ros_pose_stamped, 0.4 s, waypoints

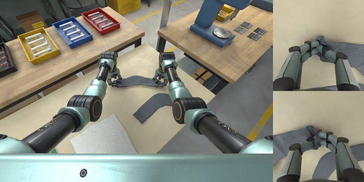R 613 -159 813, 1 0 -100, -46 -89 -1, 0, tips 0 -4 140, 12 8 144, -12 8 144. L 617 147 813, 1 0 -100, 47 -88 1, 0, tips 0 3 140, 12 -7 143, -12 -6 143. Base. Head 0 58. Camera 120 0 1509, 53 0 -85, 0 -100 0
right_pose: {position: {x: 0.6129, y: -0.1591, z: 0.8134}, orientation: {x: -0.971, y: 0.239, z: -0.004, w: 0.003}}
right_gripper: {position: 0.0000}
right_thumb: {thumb_x: 0.0000, thumb_y: -0.0042, thumb_z: 0.1404}
right_index: {index_x: 0.0115, index_y: 0.0081, index_z: 0.1436}
right_middle: {middle_x: -0.0115, middle_y: 0.0084, middle_z: 0.1435}
left_pose: {position: {x: 0.6167, y: 0.1472, z: 0.8129}, orientation: {x: 0.970, y: 0.242, z: 0.004, w: 0.002}}
left_gripper: {position: 0.0000}
left_thumb: {thumb_x: 0.0000, thumb_y: 0.0027, thumb_z: 0.1398}
left_index: {index_x: 0.0115, index_y: -0.0067, index_z: 0.1432}
left_middle: {middle_x: -0.0115, middle_y: -0.0064, middle_z: 0.1429}
base: {forward: 0.0000, left: 0.0000, turn_left: 0.000}
head: {pan: 0.001, tilt: 1.013}

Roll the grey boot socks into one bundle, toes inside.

right_pose: {position: {x: 0.6153, y: -0.1526, z: 0.8093}, orientation: {x: -0.971, y: 0.239, z: -0.001, w: 0.004}}
right_thumb: {thumb_x: 0.0000, thumb_y: 0.0128, thumb_z: 0.1314}
right_index: {index_x: 0.0115, index_y: -0.0077, index_z: 0.1365}
right_middle: {middle_x: -0.0115, middle_y: -0.0086, middle_z: 0.1366}
left_pose: {position: {x: 0.6189, y: 0.1401, z: 0.8087}, orientation: {x: 0.970, y: 0.242, z: 0.003, w: 0.003}}
left_thumb: {thumb_x: 0.0000, thumb_y: -0.0123, thumb_z: 0.1308}
left_index: {index_x: 0.0115, index_y: 0.0094, index_z: 0.1364}
left_middle: {middle_x: -0.0115, middle_y: 0.0096, middle_z: 0.1365}
base: {forward: 0.0003, left: 0.0001, turn_left: -0.001}
